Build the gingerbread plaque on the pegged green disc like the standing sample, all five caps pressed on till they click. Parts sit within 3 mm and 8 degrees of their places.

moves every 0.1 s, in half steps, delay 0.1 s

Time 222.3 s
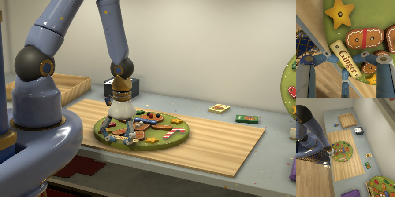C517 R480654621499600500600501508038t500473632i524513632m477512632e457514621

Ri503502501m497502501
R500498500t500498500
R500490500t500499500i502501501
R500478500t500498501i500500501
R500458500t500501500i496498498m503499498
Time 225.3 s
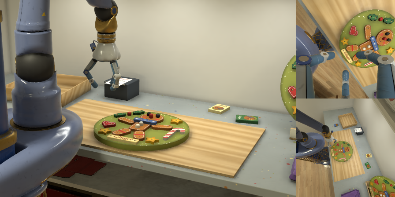C517 R467611638500600500600500508059t500462640i533519640m467519640e427497590

done
